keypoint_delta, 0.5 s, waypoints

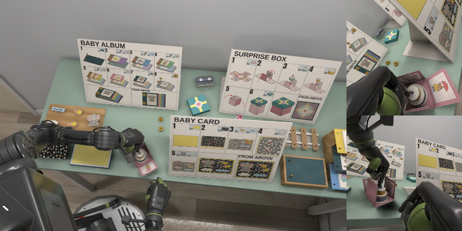R -86 1103 215, -26 75 61, 48 -45 76, 0, tips 21 44 80, 18 47 124, 6 44 75, -10 40 66, -22 38 59. L -148 1094 345, -1 98 -18, -69 -13 -71, 0, tips 21 -44 80, 17 -48 125, 6 -44 74, -10 -40 66, -23 -38 59. Base. Camera 1147, 0 91 42, 100 0 0

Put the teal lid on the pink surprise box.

R500500500t500500499i500501500m500500499r500500500l500500500 L499434514498500503498500503t501500500i500500500m500500500r500500501l500500500 B500500500
